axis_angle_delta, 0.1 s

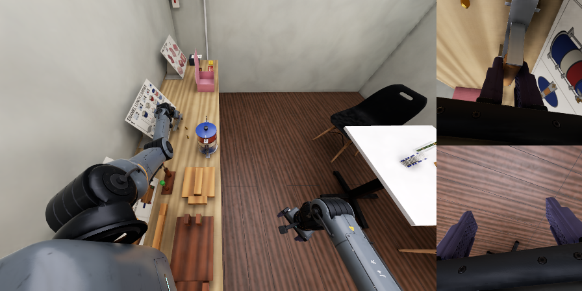R 515 -15 89, 0 0 -100, 0 100 0, 94. L 332 911 76, 36 45 -82, -79 62 0, 19. Base. Head 60 54. Camera 197 63 823, 29 51 -81, 87 -50 0

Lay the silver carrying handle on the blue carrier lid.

right position: 0.0 0.0 0.0
left position: 0.0 -0.1 0.7; rotation: -0.01 0.22 0.97 0.3; gripper: 0.0
head: -0.1 0.0
